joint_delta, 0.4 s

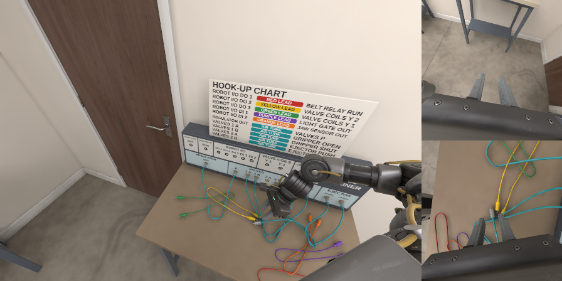R joints 32 69 -59 116 -57 -15 51, 371 -361 950, 12 33 -94, 94 -34 0, 30. L joints -55 15 71 129 -55 -36 82, 119 644 1042, 47 50 -73, 73 -68 0, 30. Torso joints 921. Base. Head -21 40. Camera 129 -31 1627, 71 -28 -64, -36 -93 0

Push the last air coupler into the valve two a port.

R496487493489499494467500 B500500500
